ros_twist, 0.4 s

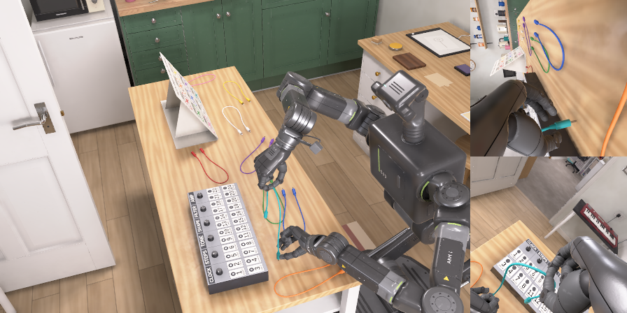R 543 29 306, 0 0 -100, 98 18 0, 0, tips 18 41 106, 20 49 106, 7 45 63, -10 43 56, -22 42 51. L 520 60 51, 70 -26 -66, 35 94 -1, 24, tips 15 -27 124, 24 -66 125, 6 -66 126, -10 -40 66, -22 -39 60. Base. Camera 887 928 1213, -20 -75 -63, -95 31 -6

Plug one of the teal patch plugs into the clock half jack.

right_twist: {linear: {x: 0.000, y: 0.000, z: 0.000}, angular: {x: 0.00, y: 0.00, z: 0.00}}
right_gripper: {position: 0.000}
right_thumb: {thumb_x: 0.000, thumb_y: 0.000, thumb_z: 0.000}
right_index: {index_x: 0.000, index_y: 0.000, index_z: 0.000}
right_middle: {middle_x: 0.000, middle_y: 0.000, middle_z: 0.000}
right_ring: {ring_x: 0.000, ring_y: 0.000, ring_z: 0.000}
right_little: {little_x: 0.000, little_y: 0.000, little_z: 0.000}
left_twist: {linear: {x: 0.021, y: -0.009, z: -0.021}, angular: {x: 0.00, y: 0.00, z: 0.00}}
left_gripper: {position: 0.025}
left_thumb: {thumb_x: 0.000, thumb_y: 0.000, thumb_z: 0.000}
left_index: {index_x: 0.000, index_y: 0.000, index_z: 0.000}
left_middle: {middle_x: 0.000, middle_y: 0.000, middle_z: 0.000}
left_ring: {ring_x: 0.000, ring_y: 0.000, ring_z: 0.000}
left_little: {little_x: 0.000, little_y: 0.000, little_z: 0.000}
cmd_vel: {linear: {x: 0.000, y: 0.000}, angular: {z: 0.000}}
